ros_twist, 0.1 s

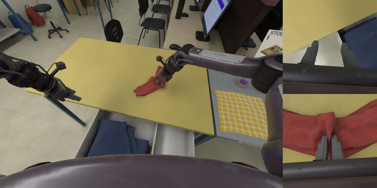R 622 -109 179, 26 30 -92, 75 -66 0, 7. L 431 324 289, 25 -23 -94, -69 -72 -1, 47. Base. Head 0 55. Camera 128 1 739, 57 0 -82, 0 -100 0

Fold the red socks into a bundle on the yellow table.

right_twist: {linear: {x: -0.003, y: -0.003, z: 0.068}, angular: {x: -0.10, y: 0.13, z: 0.04}}
right_gripper: {position: 0.007}
left_twist: {linear: {x: 0.000, y: 0.000, z: 0.000}, angular: {x: 0.00, y: 0.00, z: 0.00}}
left_gripper: {position: 0.047}
cmd_vel: {linear: {x: 0.000, y: 0.000}, angular: {z: 0.00}}
head: {pan: 0.00, tilt: 0.00}
